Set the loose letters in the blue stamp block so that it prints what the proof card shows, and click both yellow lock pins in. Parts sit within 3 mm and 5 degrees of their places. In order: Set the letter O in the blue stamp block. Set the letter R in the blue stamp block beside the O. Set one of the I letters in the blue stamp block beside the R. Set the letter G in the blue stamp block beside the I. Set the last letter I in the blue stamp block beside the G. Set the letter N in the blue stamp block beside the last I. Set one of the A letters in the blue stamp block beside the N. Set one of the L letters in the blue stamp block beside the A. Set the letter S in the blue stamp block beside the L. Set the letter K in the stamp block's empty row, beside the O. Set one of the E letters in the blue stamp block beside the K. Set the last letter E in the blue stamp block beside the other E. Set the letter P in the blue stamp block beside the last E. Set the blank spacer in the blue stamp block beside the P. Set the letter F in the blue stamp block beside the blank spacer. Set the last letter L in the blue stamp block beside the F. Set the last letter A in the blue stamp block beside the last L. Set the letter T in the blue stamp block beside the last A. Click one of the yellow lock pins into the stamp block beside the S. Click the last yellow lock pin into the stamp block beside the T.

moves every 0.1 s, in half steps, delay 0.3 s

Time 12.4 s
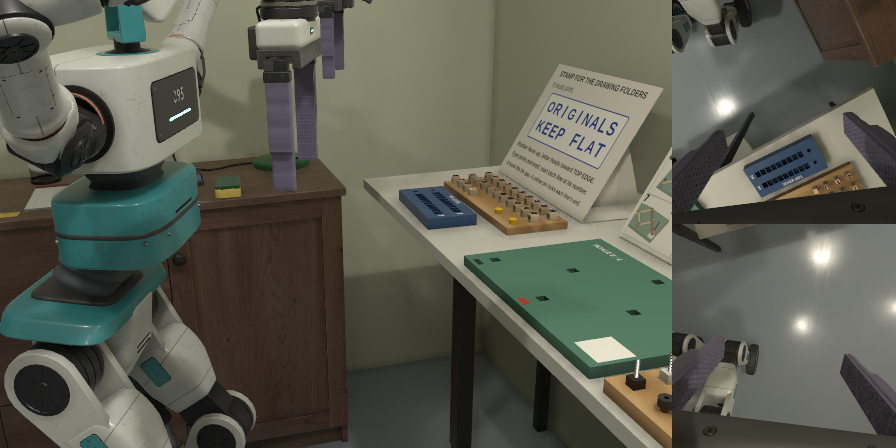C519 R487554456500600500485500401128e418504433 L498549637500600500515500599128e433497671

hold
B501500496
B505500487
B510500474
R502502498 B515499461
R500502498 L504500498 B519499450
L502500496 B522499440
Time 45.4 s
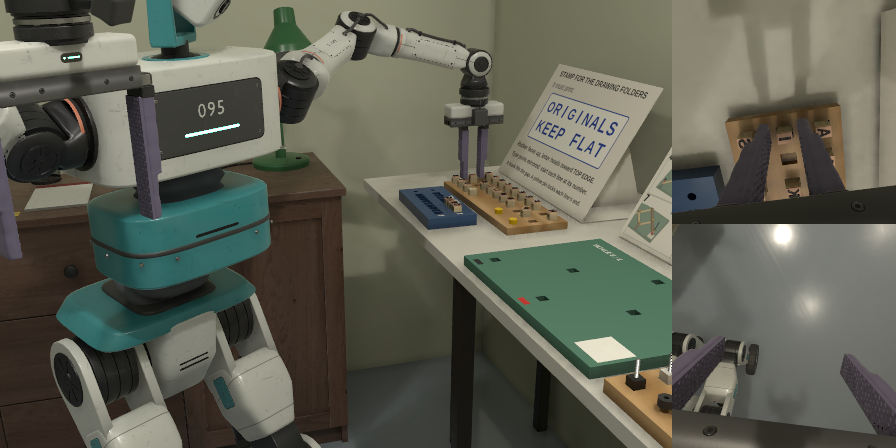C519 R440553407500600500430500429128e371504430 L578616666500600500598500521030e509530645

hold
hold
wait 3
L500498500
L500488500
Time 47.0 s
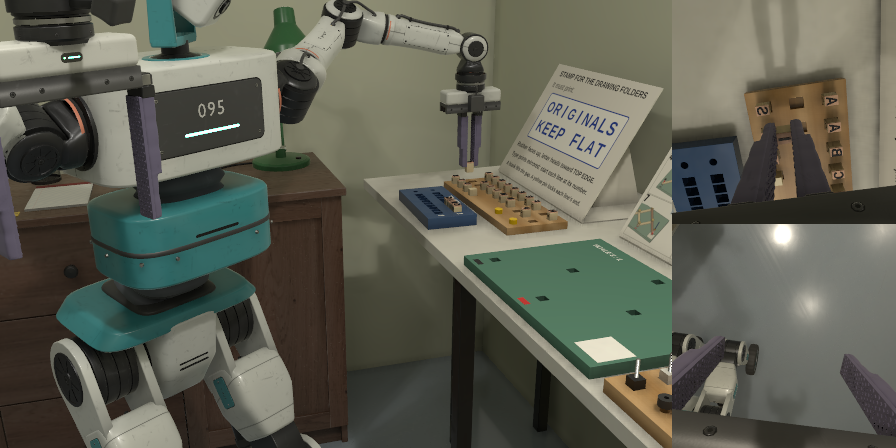C519 R440553407500600500430500429128e371504430 L574607657500600501598499521016e501523646

L456500413498502500500
L456500415
L463502430
L472504448
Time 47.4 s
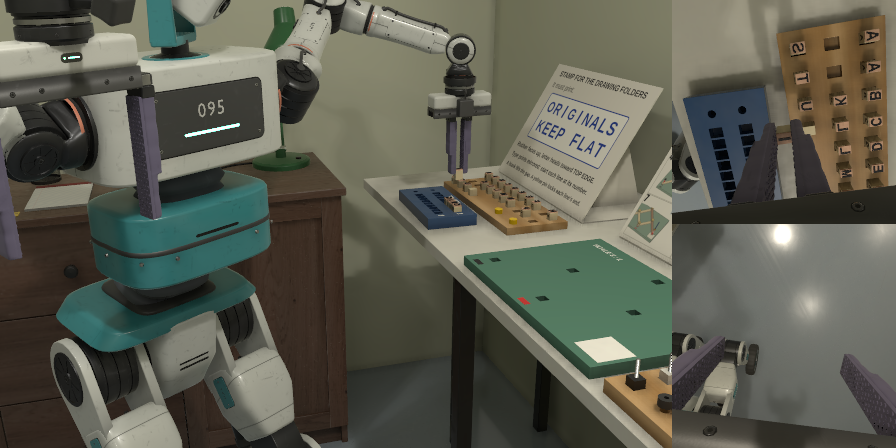C519 R440553407500600500430500429128e371504430 L564606638500600501598500520016e493516645

L486512471
L495516490
L500512500
hold
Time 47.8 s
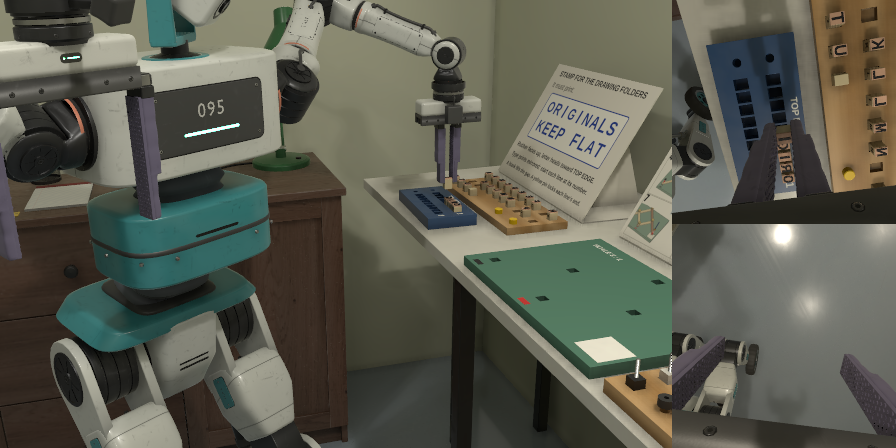C519 R440554407500600500430500429128e371504430 L556606623500600501598500519016e489512644

hold
hold
L500512500500502500500
L500522498
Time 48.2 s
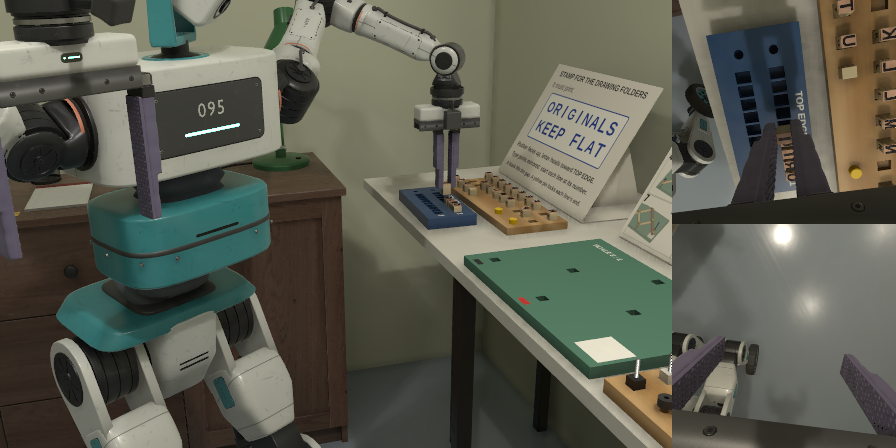C519 R440553407500600500430500429128e371504430 L556609622500600500598500519016e490513644

L502524498
L500522500
L500520500
L500518500
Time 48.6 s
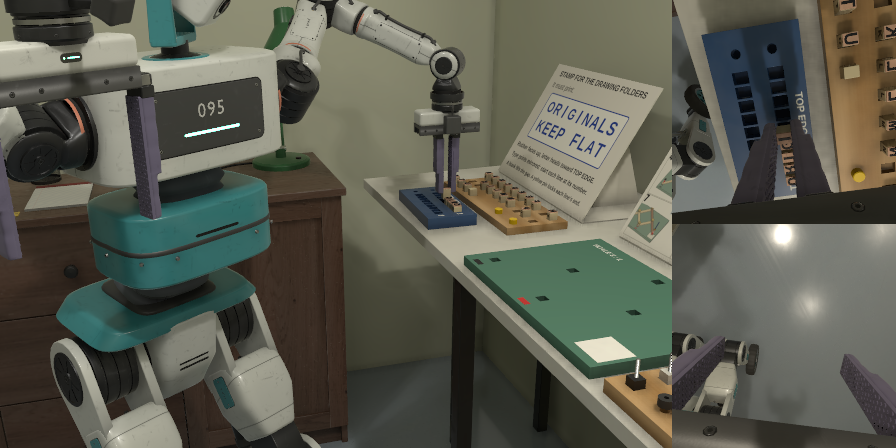C519 R440553407500600500430500429128e371504430 L556612622500600500598500518016e491514644

L500510500
hold
hold
L500502500500500500514
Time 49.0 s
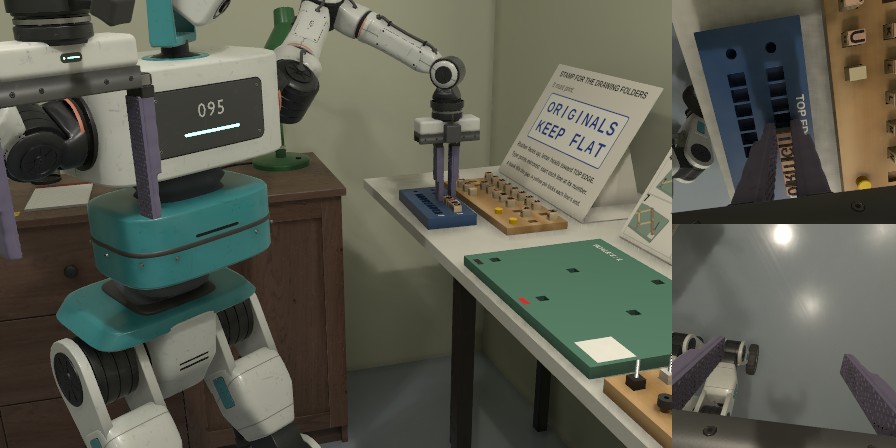C519 R440553407500600500430500429128e371504430 L556616622500600500598500519016e493515644

hold
hold
hold
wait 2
L504488498
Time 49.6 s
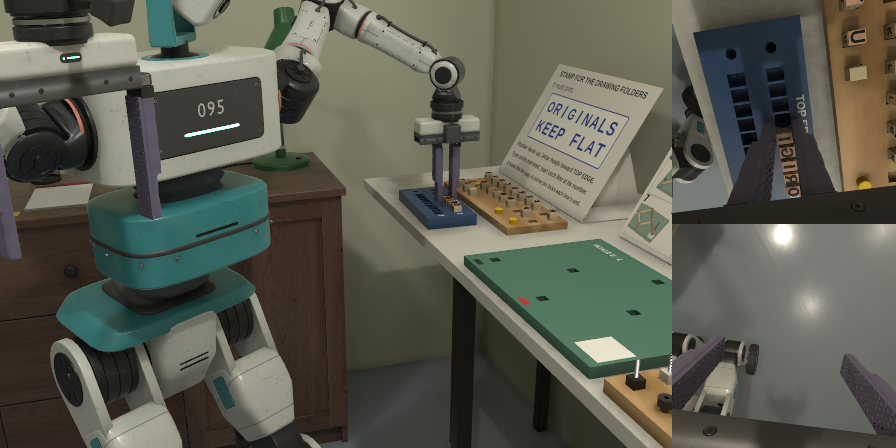C519 R440554407500600500430500429128e371504430 L556616622500600500598500519030e493515645

L512470497
L530464496
L552472493500498500500
L567486487
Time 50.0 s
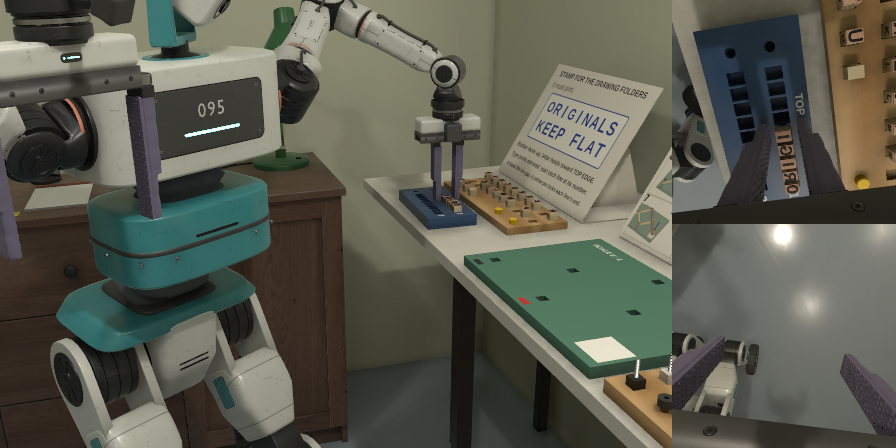C519 R440553407500600500430500429128e371504430 L557614621500600500598500519030e493515644

L575494487
L577498487500498500500
L577500487
L569504489
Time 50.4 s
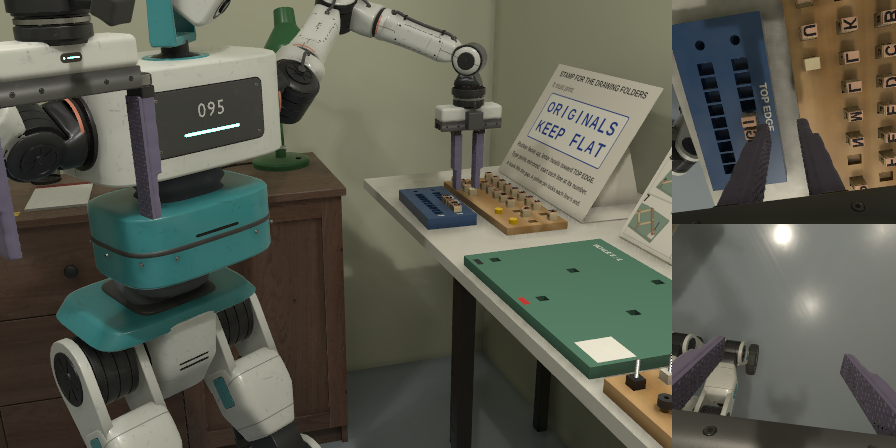C519 R440553407500600500430500429128e371504430 L569609620500600500598500519030e500516643

L556510492502498498500
L540514493
L524514496
L512510499
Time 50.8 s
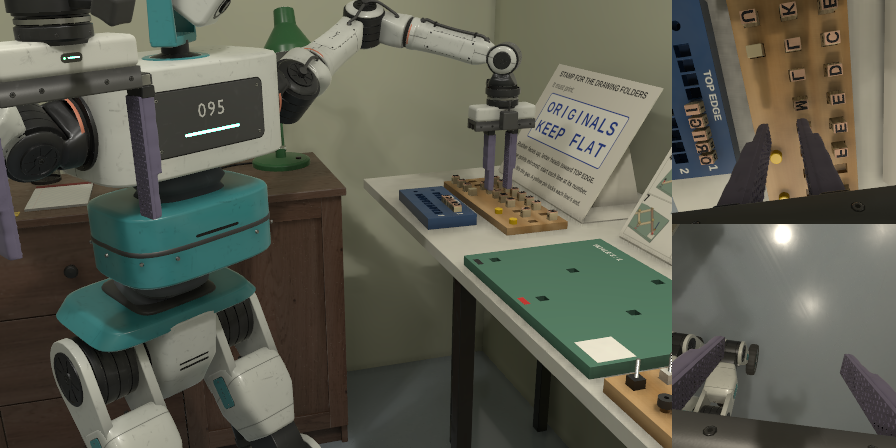C519 R440553407500600500430500429128e371504430 L585609617499600500598501521030e514524640

hold
hold
hold
L500500500
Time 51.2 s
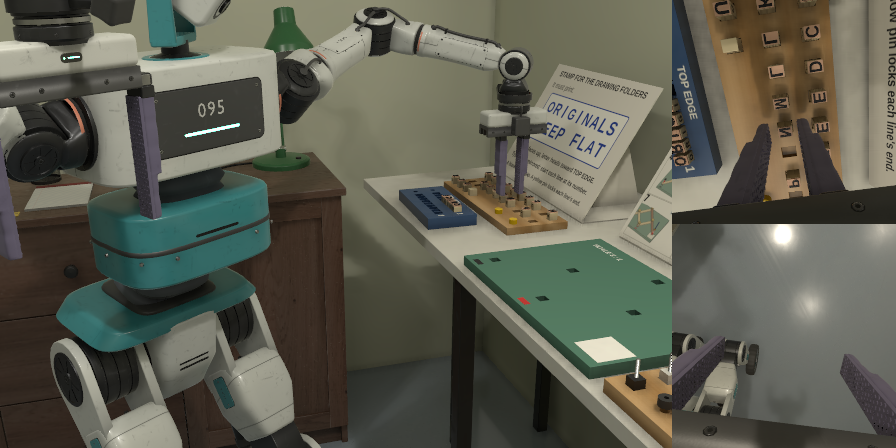C519 R440553407500600500430500429128e371504430 L589612617500600500598500521030e519528638

L500502500
L500516500
L500530500
L500524500
L500512500
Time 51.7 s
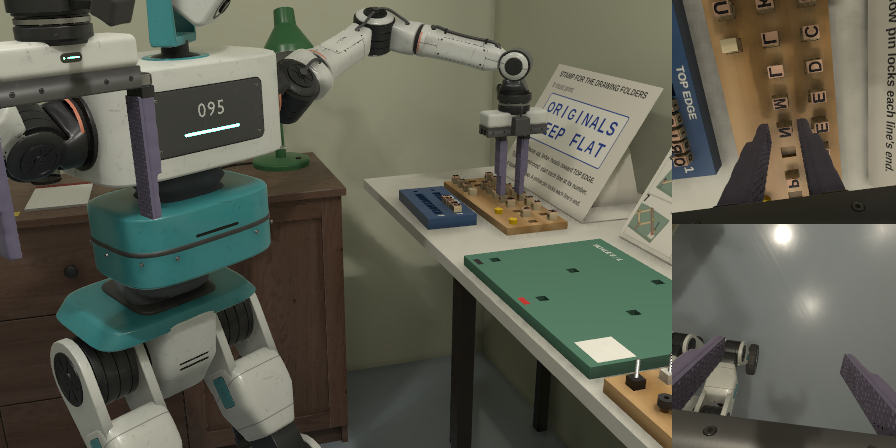C519 R440553407500600500430500429128e371504430 L589612617500600500598500521030e519528638

L500504500
hold
L500500500498500500470
hold
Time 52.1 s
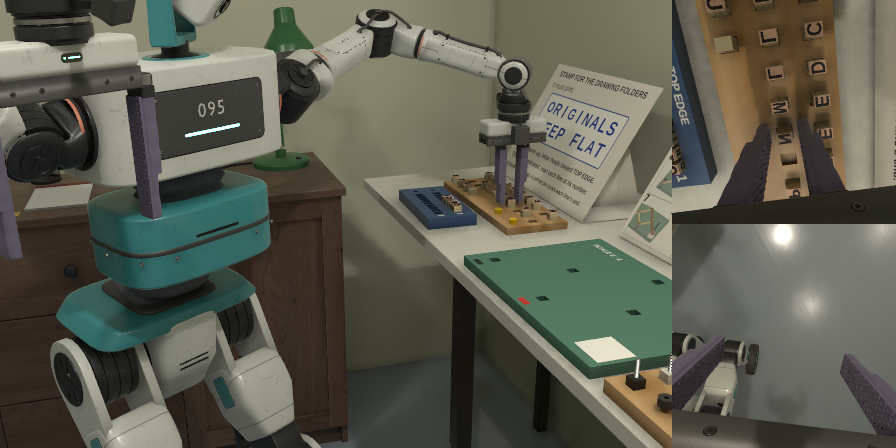C519 R440553407500600500430500429128e371504430 L589616617500600500598500521030e520529638

hold
hold
L500498500
L500486500
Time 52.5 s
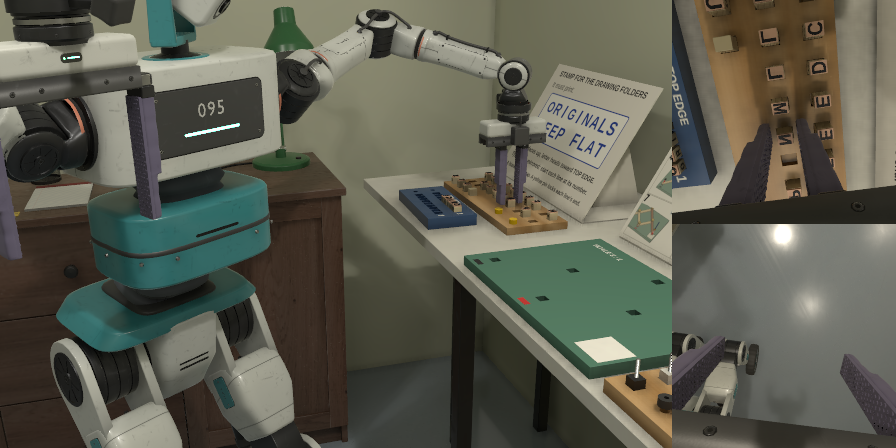C519 R440553407500600500430500429128e371504430 L589617617500600500598500521016e520529638

L500474500
L492466503
L480462505
L459464511
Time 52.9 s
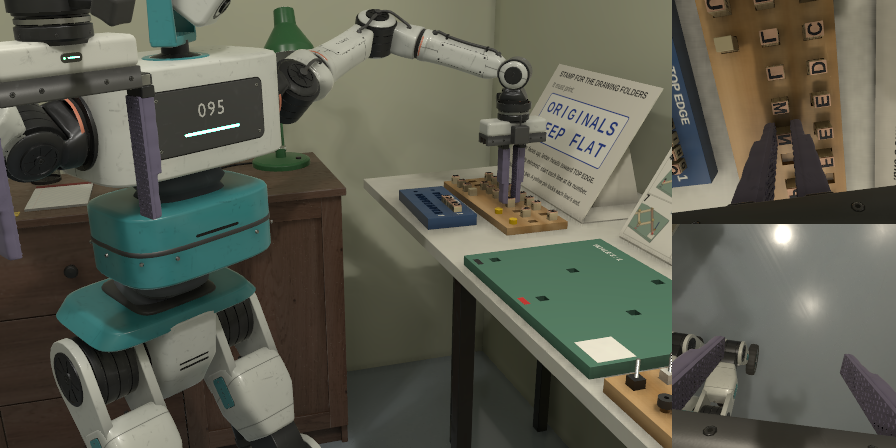C519 R440553407500600500430500429128e371504430 L589615617500600500598500521016e520529638

L435474518
L421488523500502500500
L417496524
L417500524500502502500
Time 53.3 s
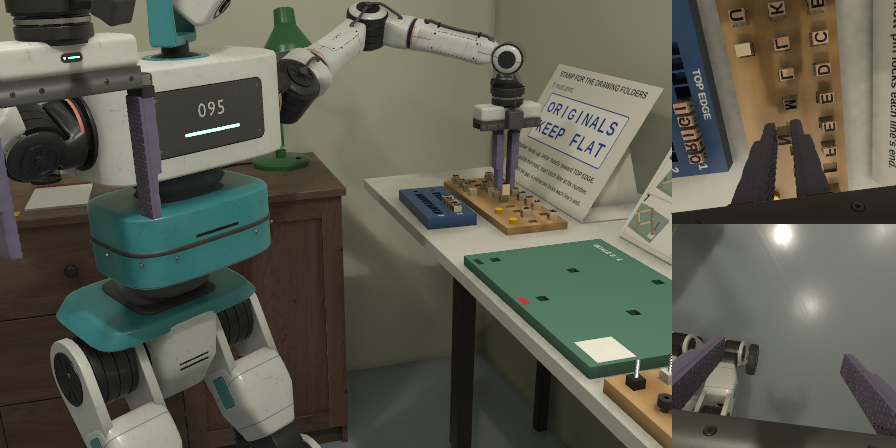C519 R440553407500600500430500429128e371504430 L584608618500600500598500521016e514524640

L419500523
L431500519
L449504513498502502500
L474512508
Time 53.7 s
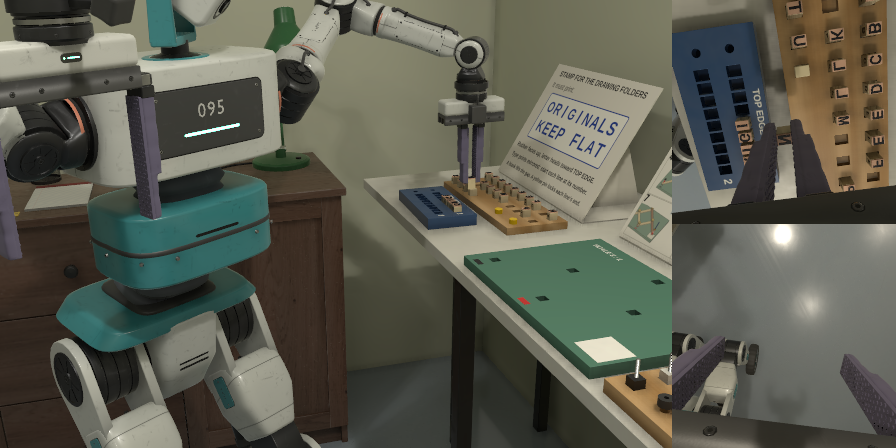C519 R440553407500600500430500429128e371504430 L567606623501600500598499520016e498516644

L492516503
L500510500
L500504500502500500500
L500500500
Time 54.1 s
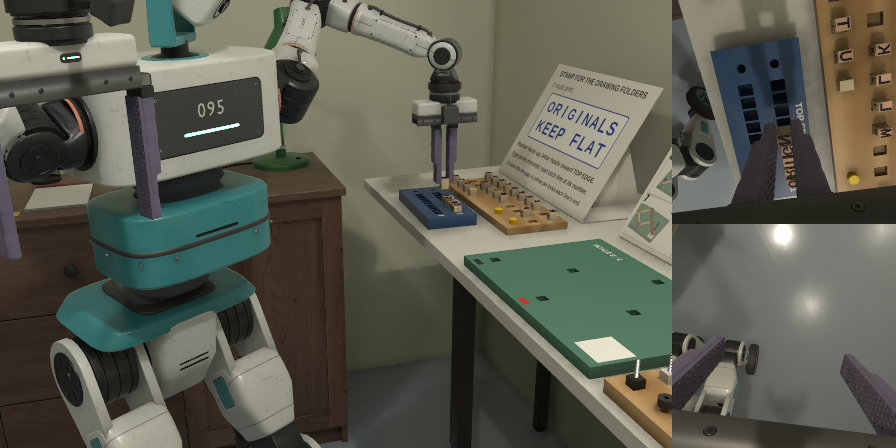C519 R440553407500600500430500429128e371504430 L555608626500600499598500519016e488514645

hold
L502500500
L502510500
L500522500
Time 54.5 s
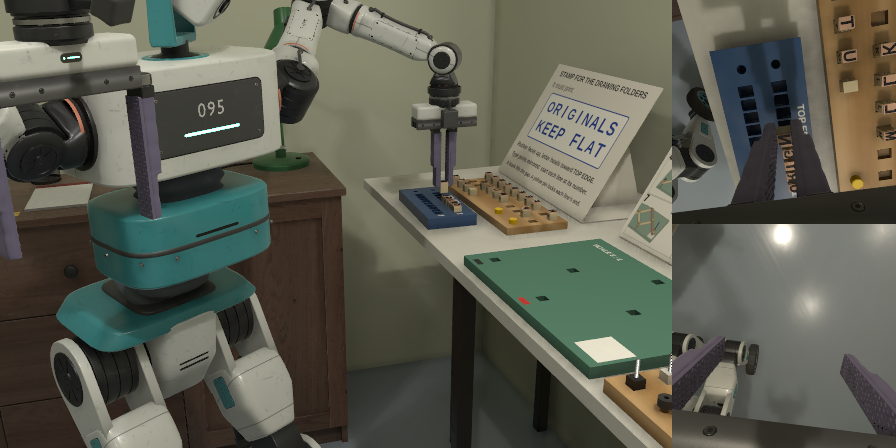C519 R440553407500600500430500429128e371504430 L555609626500600500598500519016e488514645

L500524502
L500520500
L500518500
L500518500
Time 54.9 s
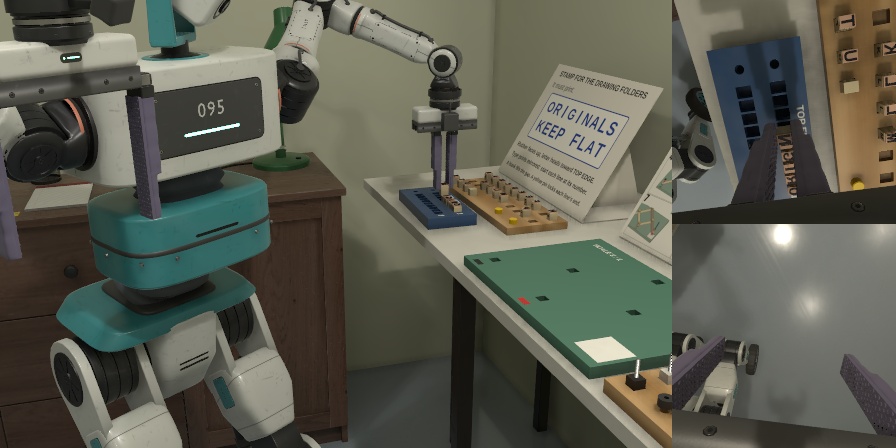C519 R440553407500600500430500429128e371504430 L555612626500600500598500519016e489515645

L500512500
hold
hold
L500500500500500500514
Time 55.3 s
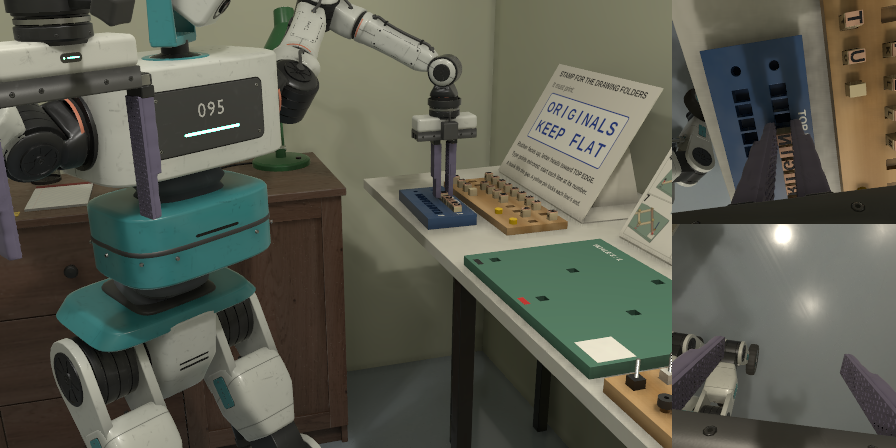C519 R440553407500600500430500429128e371504430 L555615626500600500598500519016e490515645

hold
hold
hold
hold
hold
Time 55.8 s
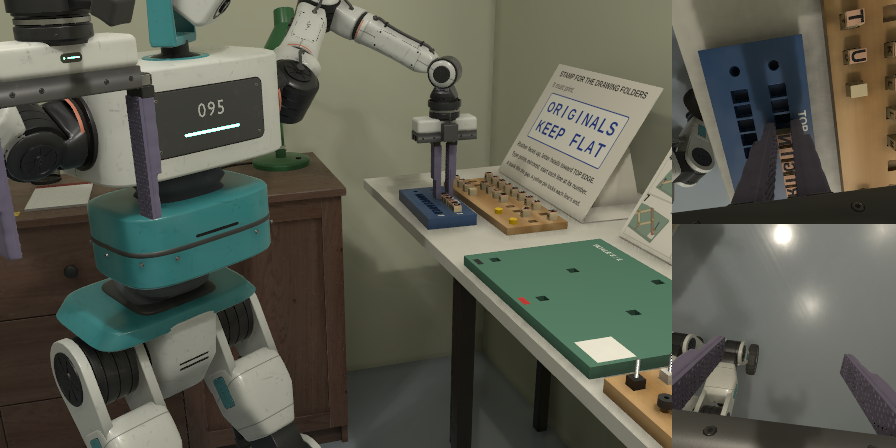C519 R440553407500600500430500429128e371504430 L555616626500600500598500519029e491515645

L504490504
L509470507
L524464522
L543472541500498500500
L560484554
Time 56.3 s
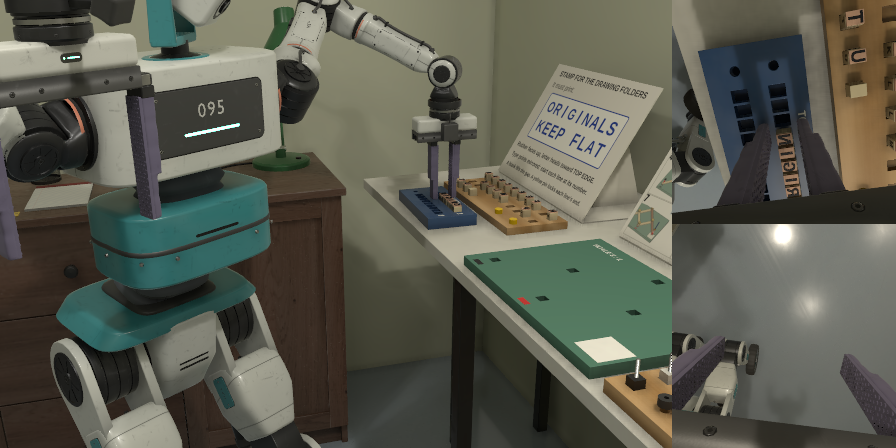C519 R440553407500600500430500429128e371504430 L556615626500600500598500519030e490515645

L566494562
L566500564
L567502566502498498500
L569502566
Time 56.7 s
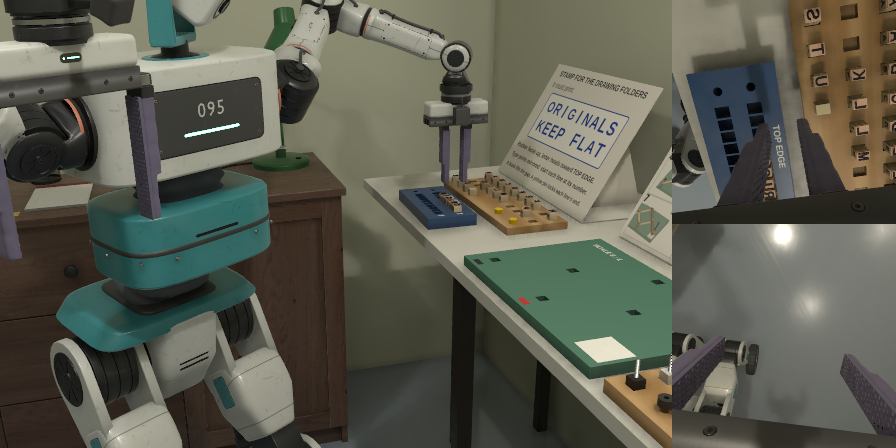C519 R440553407500600500430500429128e371504430 L564609634500600500598500520030e494517645

L568500564
L562502558502498500500
L549510547
L534514532
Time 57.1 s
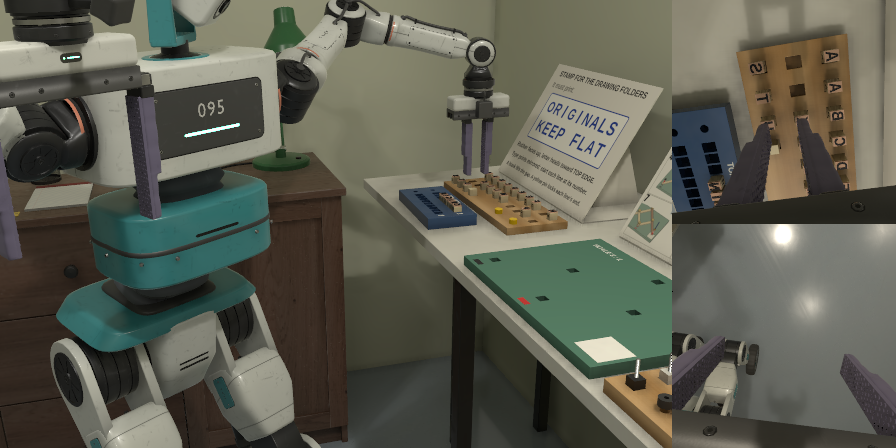C519 R440553407500600500430500429128e371504430 L579609649500600499598500520030e506524644

L519514519
L509510511
hold
hold
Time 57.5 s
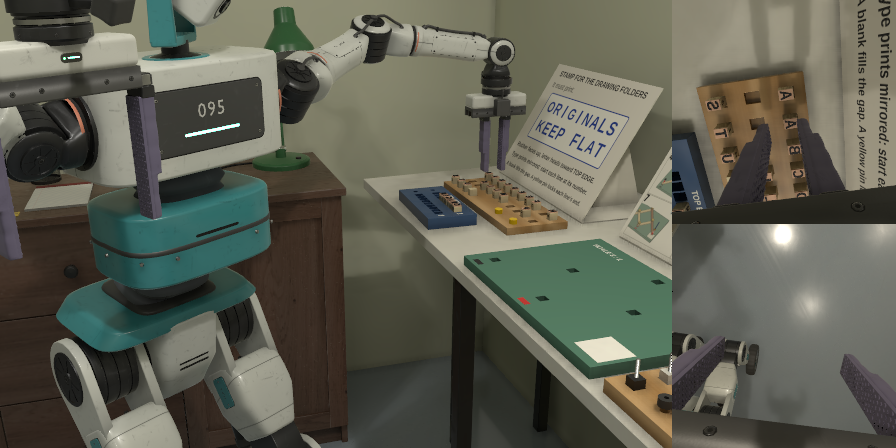C519 R440553407500600500430500429128e371504430 L590611659500600499598501521030e519533640

hold
hold
L500516500
L500532500
L500526500
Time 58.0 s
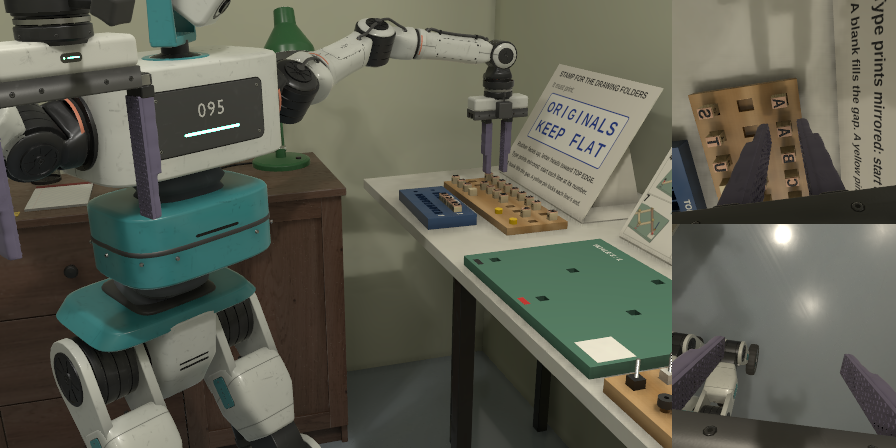C519 R440553407500600500430500429128e371504430 L591612660500600500598500521030e519533640

L500512500
hold
hold
L500500500500498500470
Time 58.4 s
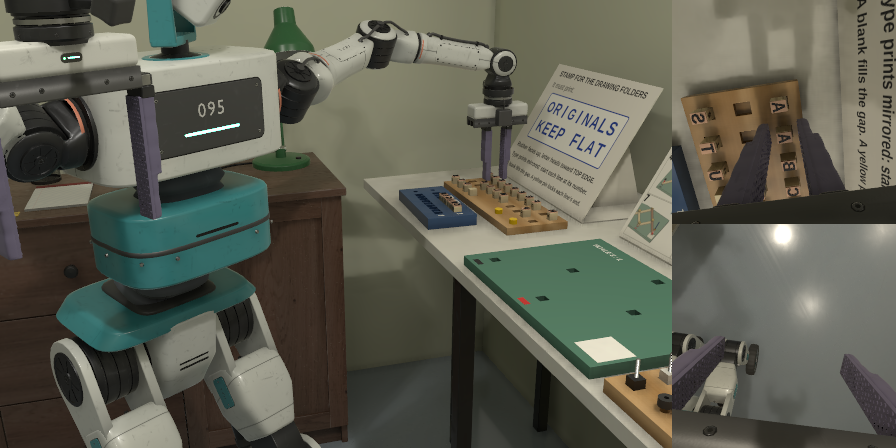C519 R440553407500600500430500429128e371504430 L591616660500600500598500521030e519535640

hold
hold
hold
hold
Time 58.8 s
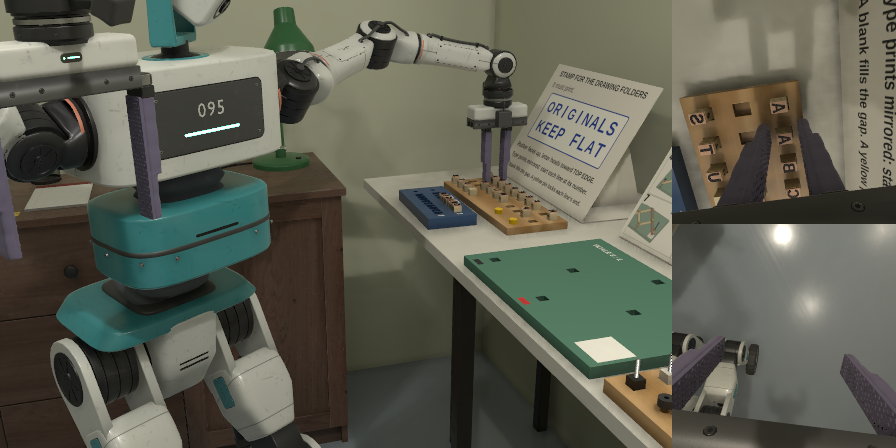C519 R440553407500600500430500429128e371504430 L591617660500600500598500522030e520535640

hold
L500498500
L500488500
L500476500
L494464496
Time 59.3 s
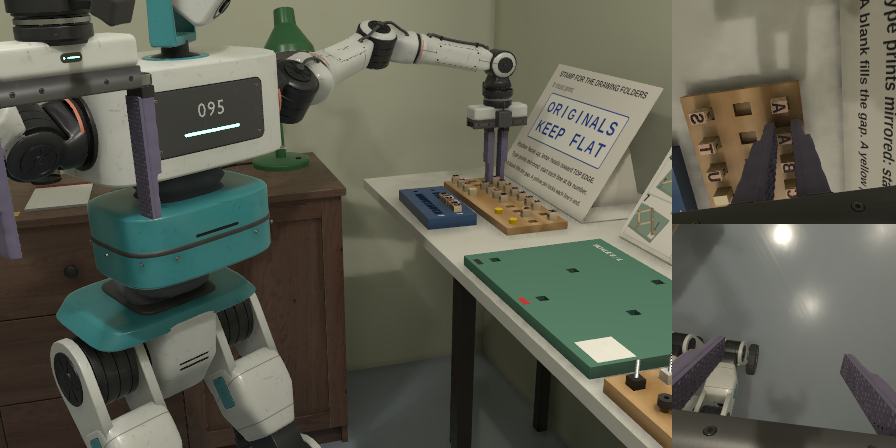C519 R440553407500600500430500429128e371504430 L591617660500600500598500522016e520535640

L485460487
L464466470498502500500
L445476456e437450518
L432486446
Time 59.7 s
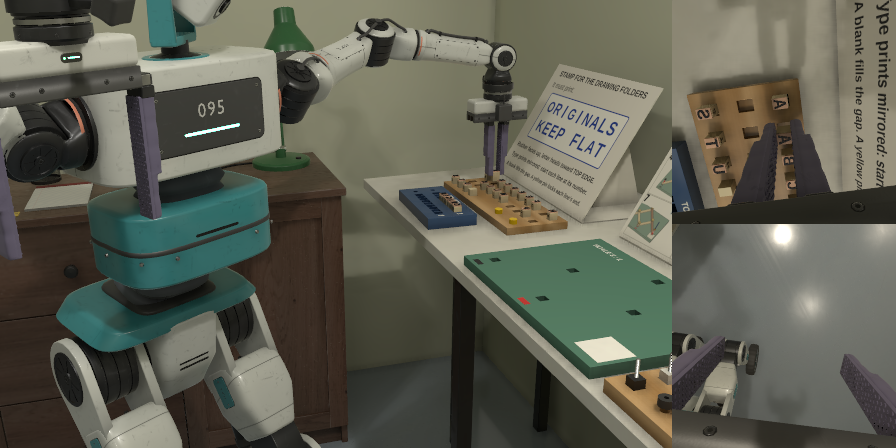C519 R440553407500600500430500429128e371504430 L590612660500600500598500522016e518533640

L428496441
L430502439498502502500
L428502441
L428500441
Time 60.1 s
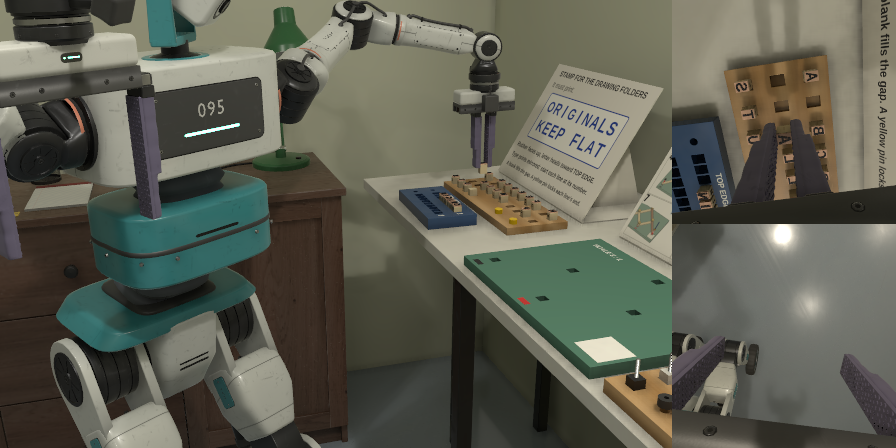C519 R440553407500600500430500429128e371504430 L580606651501600500598499521016e506523644

L430500443498502500500
L443502452
L457504463
L477512480
